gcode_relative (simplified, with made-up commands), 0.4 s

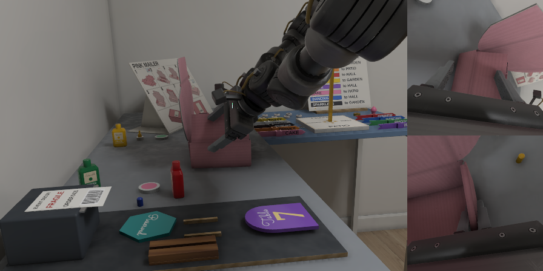R 563 -137 27, 60 14 -79, 22 -97 0, 10. L 504 118 104, 72 -37 -59, 16 -73 66, 82. Base. Camera 298 918 305, 27 -93 -25, -96 -27 -5

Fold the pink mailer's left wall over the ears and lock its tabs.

T1 G91 G1 X0.0 Y0.0 Z0.0 A0.0 B0.0 C0.0 S8.3
T2 G91 G1 X8.3 Y-34.9 Z-18.2 A5.7 B1.2 C0.2 S63.6
